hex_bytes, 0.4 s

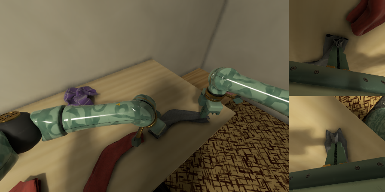R 274 473 347, 0 100 0, -9 0 -100, 3. L 46 473 281, 27 92 28, -73 0 68, 3. Base. Head -15 45. Camera 1286, 0 71 71, 100 0 0

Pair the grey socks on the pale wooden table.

82482888F800800800FEC8407D387A800800800FFE800800800800800
